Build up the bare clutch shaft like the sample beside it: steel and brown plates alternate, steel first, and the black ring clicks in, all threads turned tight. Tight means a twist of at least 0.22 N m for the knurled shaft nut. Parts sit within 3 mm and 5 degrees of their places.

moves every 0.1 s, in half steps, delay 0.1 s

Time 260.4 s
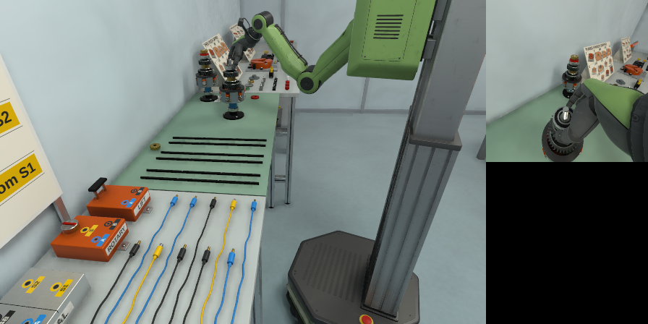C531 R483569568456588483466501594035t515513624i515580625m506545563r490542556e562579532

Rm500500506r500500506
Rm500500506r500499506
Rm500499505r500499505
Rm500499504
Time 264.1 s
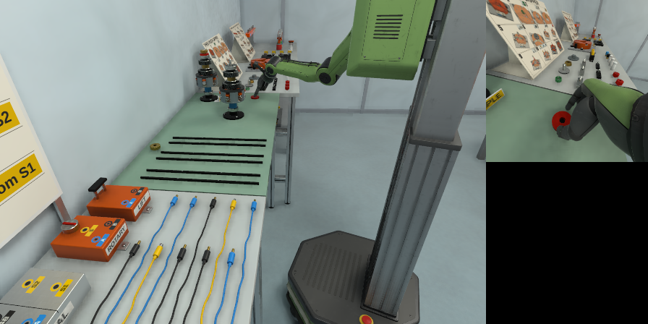C531 R511620630454589508518500598023t515520624i515573625m506544574r490541566e585577551

hold
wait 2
Rt500503500i500496500
Rt500504500i500495500
hold
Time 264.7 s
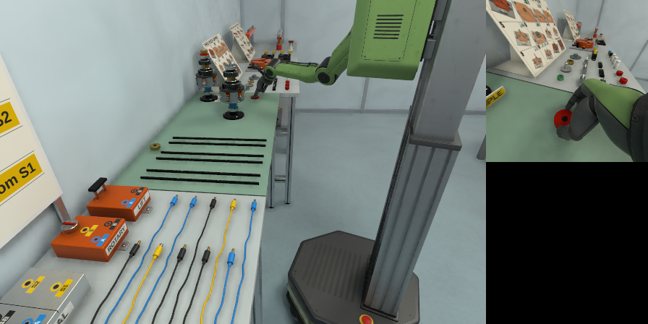C531 R510623630453588508516500599023t516521624i515573625m506544574r490541566e584576551

Rt499504500i499494500
Ri500494500
Rt499503501i500494500
Rt500499500
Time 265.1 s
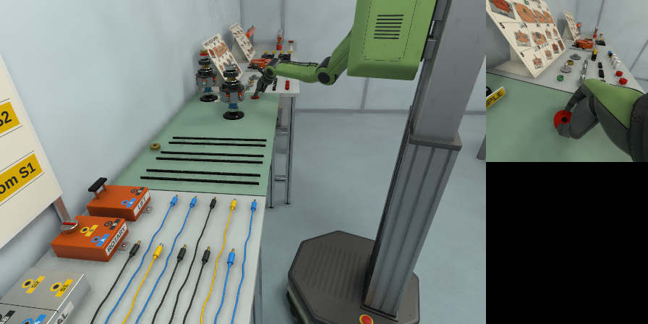C531 R510622630453588508516500599017t515525624i515569626m506544574r490541566e584576551

Rt500506499i501491498m500500499r500500499
Rt501514496i502484495m500500497r500500497
Rt501520494i503479492
Ri503479493m500500497r500500497
Rm500500497r500500497
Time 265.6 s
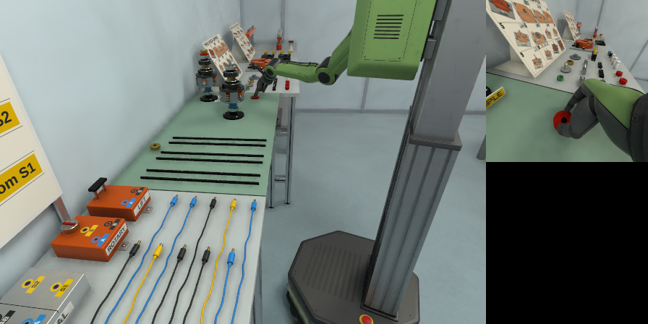C531 R510622630453588508516500599017t515524624i515567626m507544573r490541565e584576551

Rm500500497
Rm500500497r500500497
hold
R498500498m500500497r500501497
R496480498
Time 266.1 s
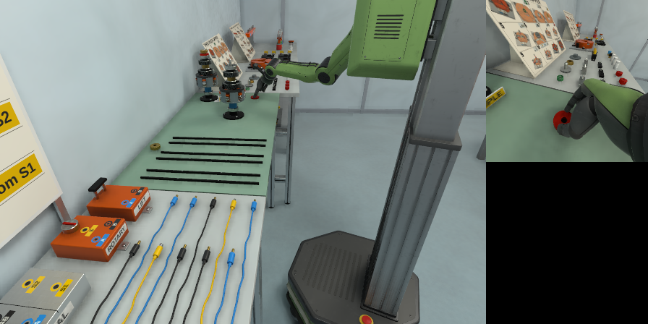C531 R510622630453588508516500599017t515524624i515567626m507544568r490541560e584576551

R492456493500502500500t501517496i502482495m500500497r500501497
R477426484502500500500t501511498i501488497m500500497
R462410471500496500500t501509498i501490497r500501498
R450402463500492500500m500501498
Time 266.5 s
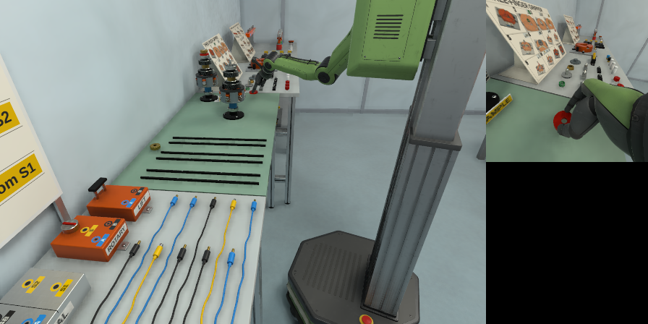C531 R507612628453588508516500599017t515523624i515567626m507544564r490542557e584576552

R449404457500488500500r500501499
R449406451502486500500
R451408445502484500500
R454410441502484500500
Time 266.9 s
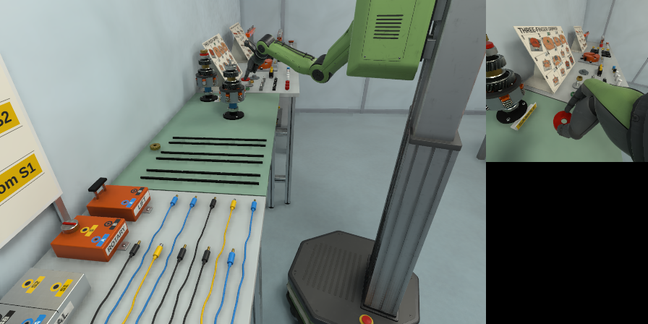C531 R498592619453588505508499600018t515523624i515567625m507545563r490543556e578574551

R454410437500484500500
R458412433500482500500
R462412429502480500500t501511498i501490498
R469414426504480500500t501510498i501491498
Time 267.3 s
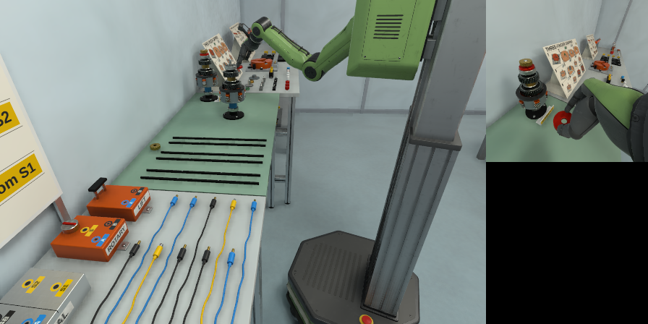C531 R489574606453588500496498600018t515523624i515567625m507545563r490543556e570571549

R473416422502480500500t501512497i502489497
R477422414502478500500t501514497i502486496
R482432409502476500500t501516496i502484495
R486454401498476500500t501518496i502483495
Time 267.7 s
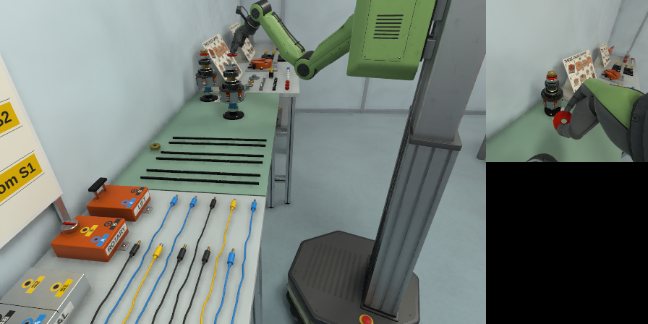C531 R484557589453588495481495598018t515523624i515567625m507545563r490543556e561568545

R491474399496478500500t502520495i503481494
R495502418494484498500t502521494i504480493
R498520444492490497500
R498518470t501518496i502483495
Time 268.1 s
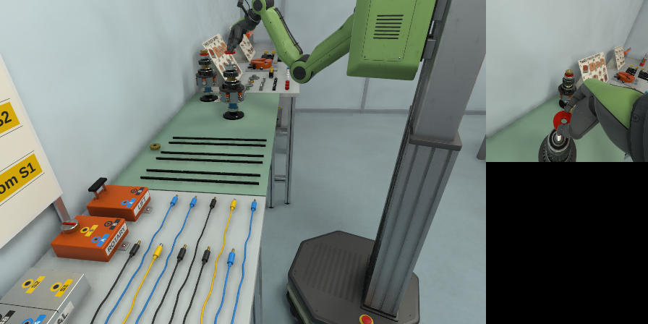C531 R483554571454588487468498595018t515523624i516567625m507545563r490543556e555570538

R499508488t501512498i500489497
Rt501510498i500491498
hold
R498500500
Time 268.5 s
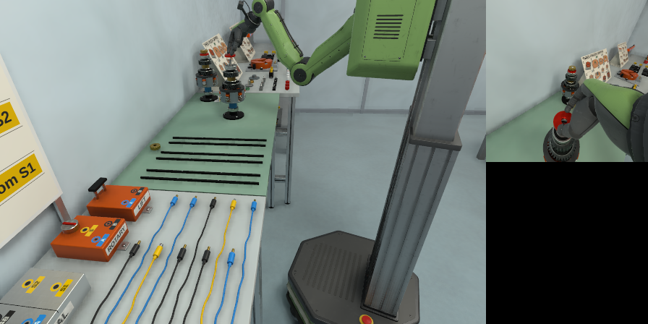C531 R483555569455588484467500594018t515523625i515567626m507545563r490543556e555572535

R498510500
R498520500
R498526498500498498500
R498524498
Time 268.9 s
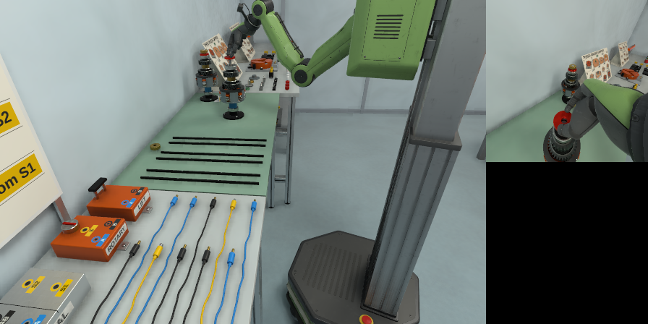C531 R483557569455588484467500594018t515523625i515567626m507545563r490543556e556573535

R498524500
R498524500
R498522500
R498520500
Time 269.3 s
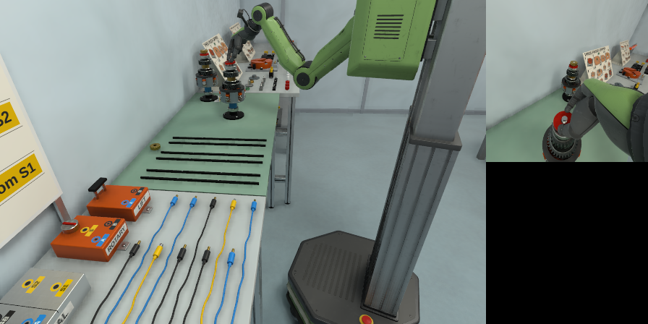C531 R483562568456588484466500594018t514523624i515567626m507545563r490543556e558575534

R498512500t502506499i501495499m500500503r500499502
Rt501499500i500503500m500499506r500499505
Rt501494500i500508500m500499510r500498509
Rt501493500i500510500r500498508
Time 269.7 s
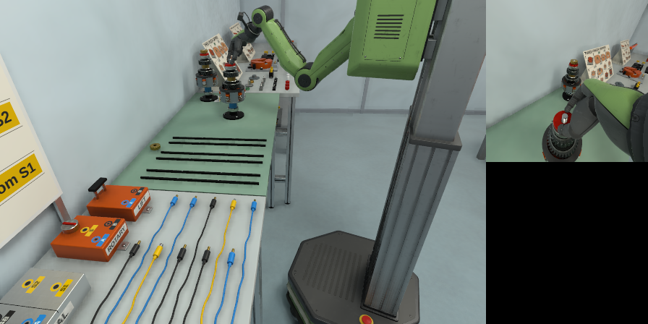C531 R483564568456588484466500594018t514523624i515568626m507544567r490542559e559576533

Rt500493500i500510500r500499505
Rt500495500i500504500m499500503r500500502
R502500500i500500499r500500501
Rt500499500i500498500
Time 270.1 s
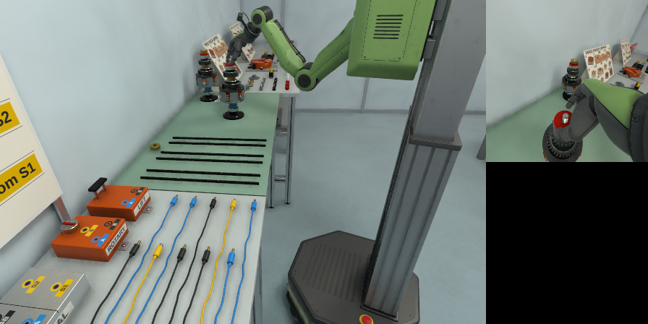C531 R482565568456588484466500594030t515516624i515578626m506543574r490541565e559576533

R500494500t500501500
R500490500
Rt500502500
hold
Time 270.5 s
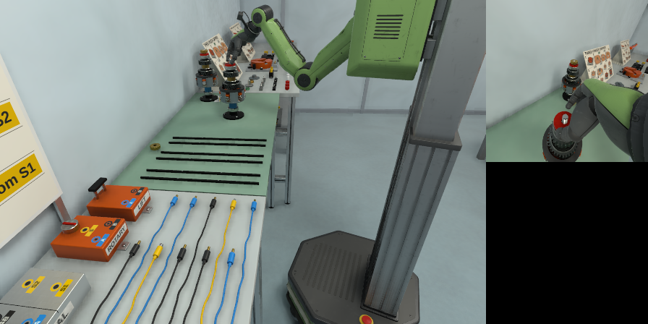C531 R482564568456588484466500594029t515516624i515577626m506543574r490540566e559576533

hold
R508484503500502500500
R518466505500506500500
R533454510500510500500
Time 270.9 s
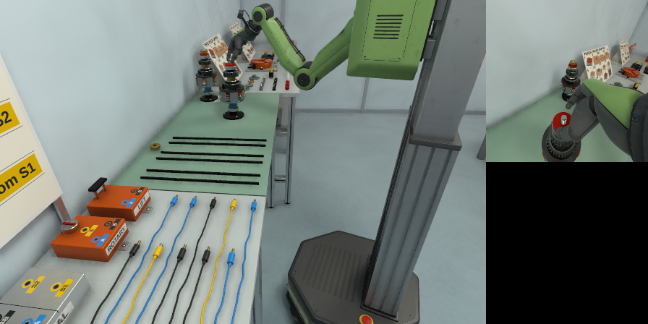C531 R483563569456588484467500594028t515517624i515576626m506543574r490540566e559575534

R545454513500512500500t500497500i500503500
R543462515502512500500
R533474512502510498500
R518488507500506498500
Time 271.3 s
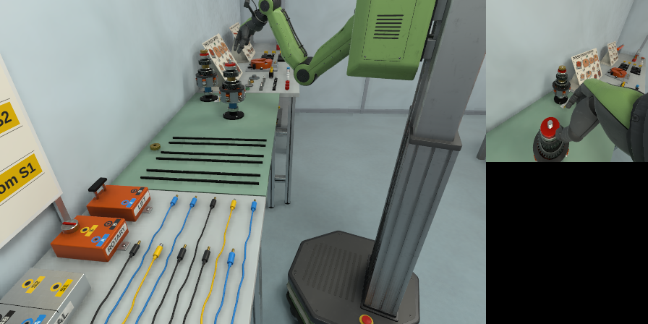C531 R492553572454588489475499597031t515515624i515579626m506543574r490540566e559572539

hold
hold
R502500500 B500500501
R502500500 B500500505
B500500512
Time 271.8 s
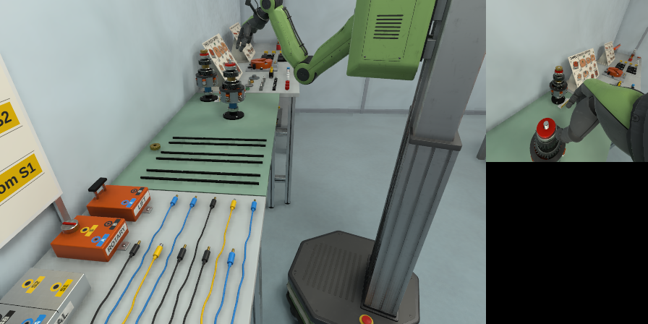C531 R493552572455588489476500597032t515515624i515579626m506543574r490540566e560572540

B500500521
R496500498 B500500530
B500500539
B500500547
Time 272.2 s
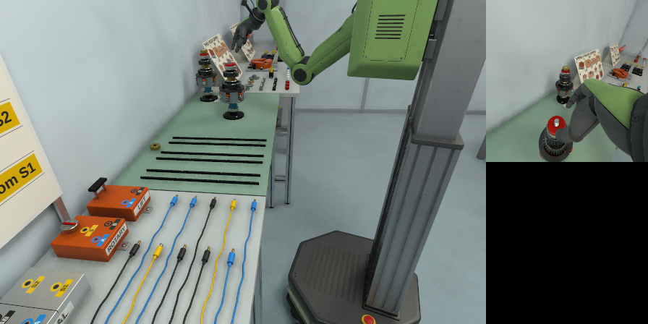C531 R487552566455588487471500596032t515515624i515579626m506543574r490540566e555572538

B500500554
R500500498 B500500561
B500500567
R498500498500500500500 B500500573
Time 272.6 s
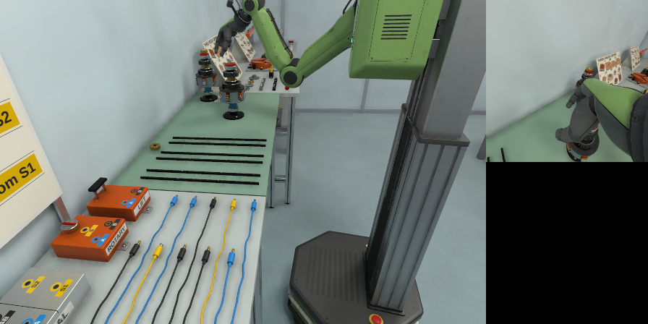C531 R471552548458588480457500590032t515515624i515579626m506543574r490540566e542572530

R498500498 B500500577
B500500581
B500500584
B500500587
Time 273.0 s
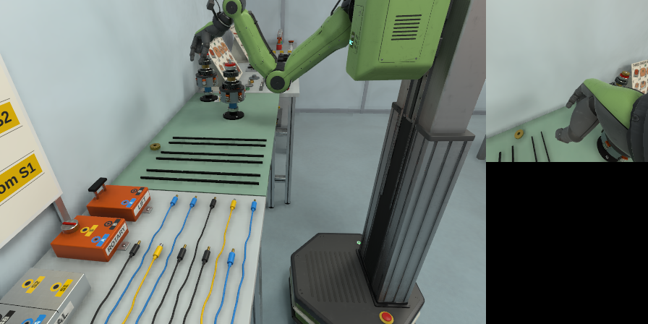C531 R455552521462588473441500581032t515515624i515579626m506543574r490540566e527572515

B500500588
B500500587
B500500587
B500500586
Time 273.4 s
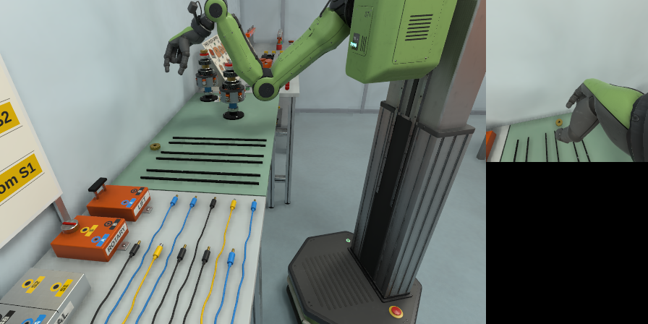C531 R441552477471588463421500561032t515515624i515579626m506543574r490540566e513572494

B500500583
B500500580
B500500575
B500500569
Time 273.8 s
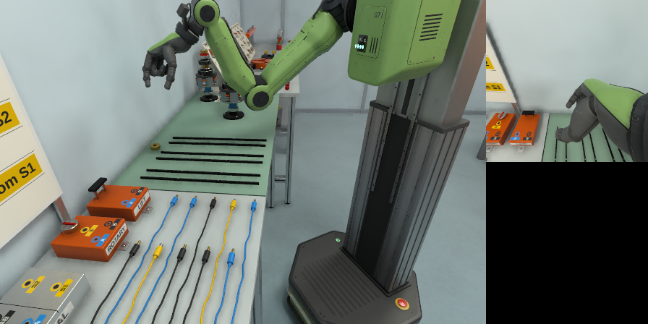C531 R439552438481588458409500541032t515515624i515579626m506543574r490540566e505572471

B500500563
B500500557
B500500550
B500500542
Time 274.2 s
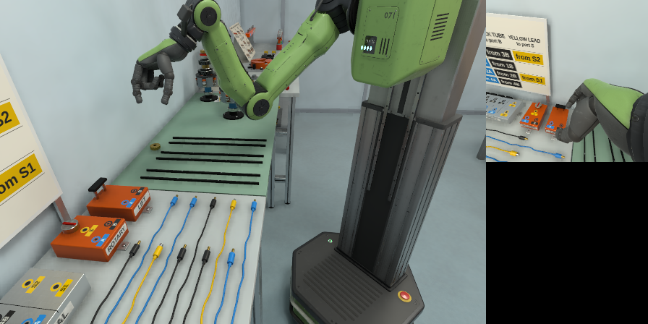C531 R444552408489588455403500523032t515515624i515579626m506543574r490540566e503572453

R500500502 B500500533
B500500525
B500500516
R500500502
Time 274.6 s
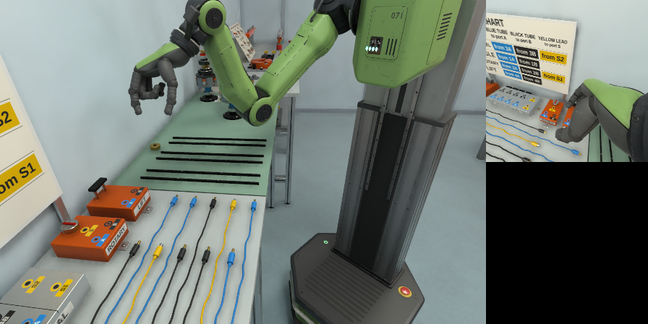C531 R449552392493589454401500513032t515515624i515579626m506543574r490540566e503572443

hold
hold
hold
hold
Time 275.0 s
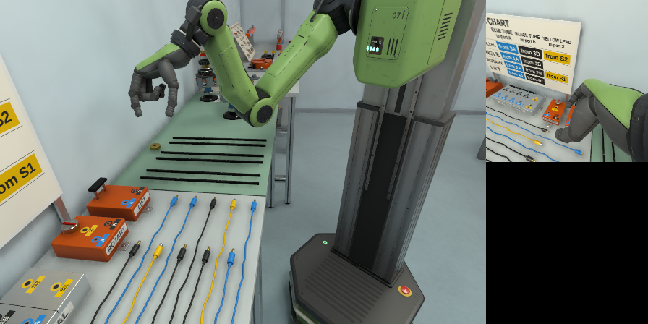C531 R450552391494589454401500512032t515515624i515579626m506543574r490540566e503572442

R491516517504504498500
R480532537510510497500
R468550560516516493500
R463560574519518491500
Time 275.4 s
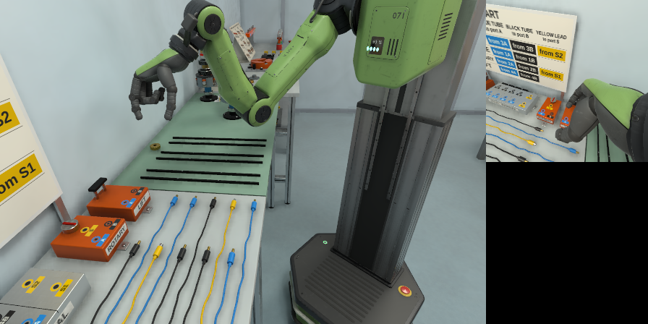C531 R447557396494591458401501517032t515515624i515579626m506543574r490540566e503573445

R463564584521520491500
R462562590520522493500
R464558594520524493500
R466554596520524493500
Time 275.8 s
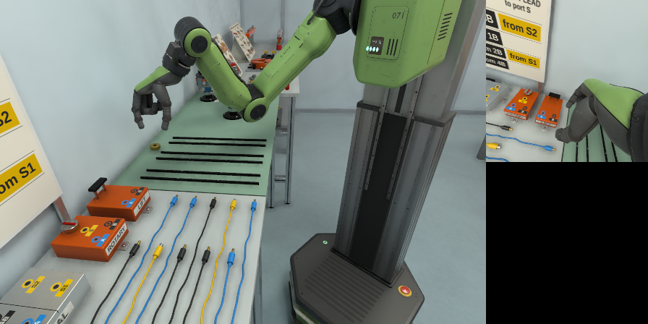C531 R440570414494596473405503531032t515515624i515579626m506543574r490540566e501575458

R467552600520524493500
R469548602520524493500
R473546604520526493500
R475542607518528493500
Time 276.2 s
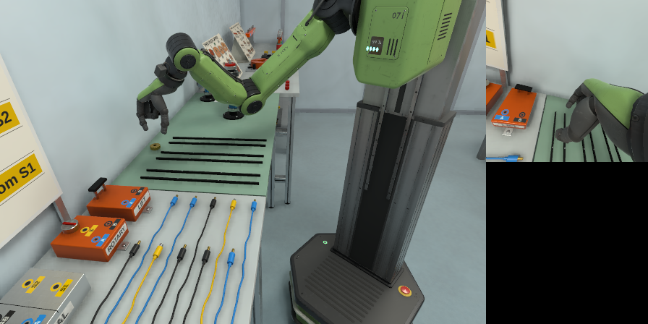C531 R433581434496599488412502548032t515515624i515579626m506543574r490540566e500574472

R475540607518530495500
R475538609516532495500
R477538609516534495500
R479536609514536497500
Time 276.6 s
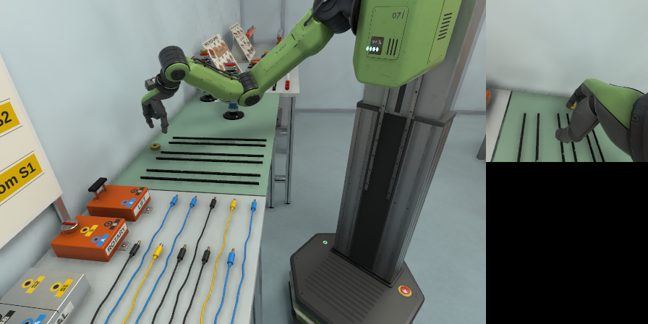C531 R428589456498600501425499566032t515515624i515579626m506543574r490540566e499572484

R483536607512538499500
R483536603512538501500
R486538597508540501500
R488540591506540502500
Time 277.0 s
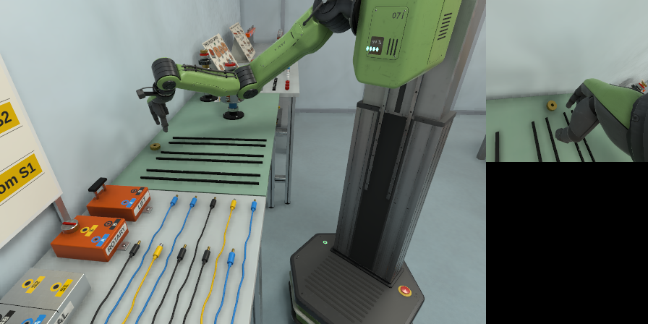C531 R425597478501600509445493583032t515515624i515579626m506543574r490540566e498568493

R489548583504540502500
R487556573502536504500
R483554547498522504500
R482544523496508502500
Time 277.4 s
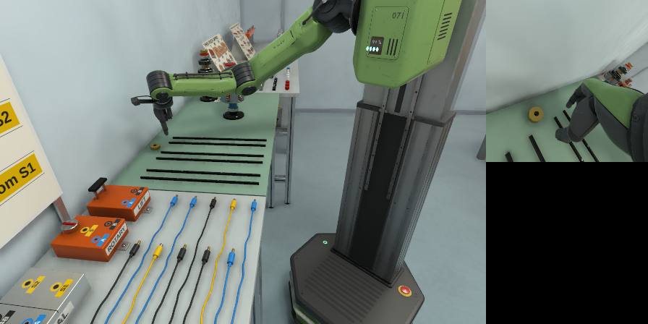C531 R422608495502599510469491595032t515515624i515579626m506543574r490540566e497566495

R488524505
R496508500
hold
hold
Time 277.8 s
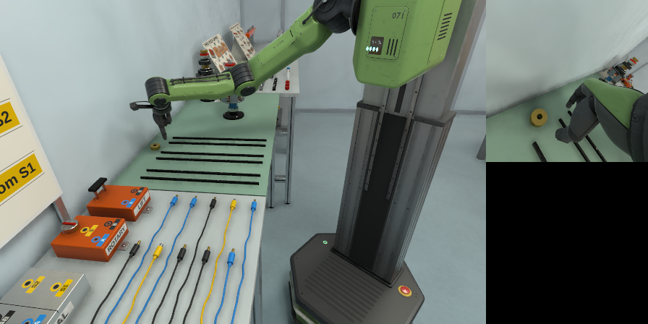C531 R419612496502600508471493595032t515515624i515579626m506543574r490540566e497566493

hold
R500500500500500500500
R496504498500496500500
R486510493498490500500
R477520488496484502500
